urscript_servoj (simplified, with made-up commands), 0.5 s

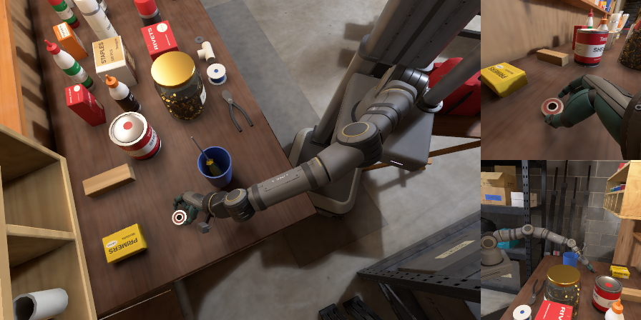R joints 13 73 -50 47 2 33 118, 586 -462 19, 59 -36 -72, -52 -86 0, 27, tips 13 12 104, 13 67 105, 5 37 61. Torso joints 503. Camera 620 -237 743, -32 -16 -93, -36 93 -4
servoj([0.2356, 1.2795, -0.8743, 0.8243, 0.0429, 0.5831, 2.0519])
rq_move(171)
set_thumb([0.013, 0.012, 0.104])
set_index([0.013, 0.067, 0.105])
set_middle([0.005, 0.037, 0.061])
set_torso([0.503])

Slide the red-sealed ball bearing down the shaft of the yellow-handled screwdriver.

servoj([0.2623, 1.3151, -0.8712, 0.7592, 0.0462, 0.6023, 2.0610])
rq_move(149)
set_thumb([0.013, 0.009, 0.105])
set_index([0.013, 0.070, 0.105])
set_middle([0.005, 0.037, 0.063])
